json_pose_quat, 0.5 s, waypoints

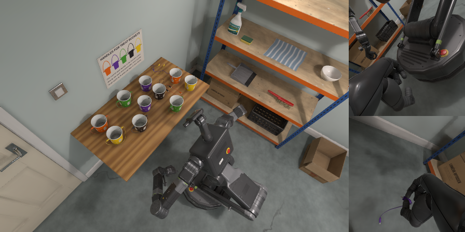R 311 -368 298, -6 4 -100, 80 -59 -7, 0, tips 18 35 106, 19 54 108, 6 45 63, -10 43 56, -22 42 51. L 281 232 416, -4 -7 -100, 50 86 -8, 12, tips 17 -28 106, 17 -66 108, 7 -43 74, -10 -40 66, -21 -39 60. Base. Camera 84 652 2143, 26 -45 -85, -80 -60 7
{"right": {"position": [0.311, -0.368, 0.298], "rotation": [0.032, -0.892, -0.450, 0.015], "gripper": 0.000, "thumb": [0.018, 0.035, 0.106], "index": [0.019, 0.054, 0.108], "middle": [0.006, 0.045, 0.063], "ring": [-0.010, 0.043, 0.056], "little": [-0.022, 0.042, 0.051]}, "left": {"position": [0.281, 0.232, 0.416], "rotation": [0.010, -0.260, -0.965, 0.040], "gripper": 0.012, "thumb": [0.017, -0.028, 0.106], "index": [0.017, -0.066, 0.108], "middle": [0.007, -0.043, 0.074], "ring": [-0.010, -0.040, 0.066], "little": [-0.021, -0.039, 0.060]}, "base": [0.000, 0.000, 0.000]}

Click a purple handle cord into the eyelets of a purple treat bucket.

{"right": {"position": [0.316, -0.369, 0.309], "rotation": [0.032, -0.886, -0.461, 0.016], "thumb": [0.020, 0.049, 0.098], "index": [0.022, 0.041, 0.099]}, "left": {"index": [0.017, -0.067, 0.108], "middle": [0.007, -0.044, 0.074]}}
